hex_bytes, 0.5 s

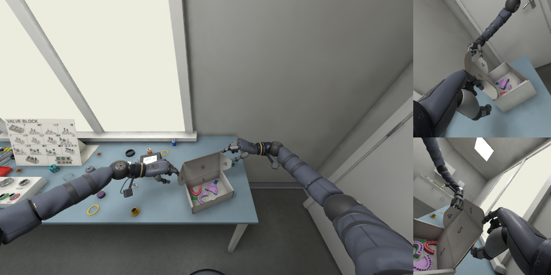R 109 510 459, -76 65 5, -65 -76 4, 43, tips 15 7 124, 15 86 126, 6 43 74, -10 40 66, -21 39 60. L -156 561 365, 41 90 15, -84 43 -32, 26, tips 15 -18 124, 15 -74 125, 7 -44 74, -10 -41 66, -21 -39 59. Base. Camera 720, 0 65 76, 100 0 0

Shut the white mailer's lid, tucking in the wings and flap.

8E787C8A691566698D8C38008008008008008008008008008008008008008008008F56FF87581D7EB7F7BAB8008008007F17F77FC800800800800800800800800800800800800
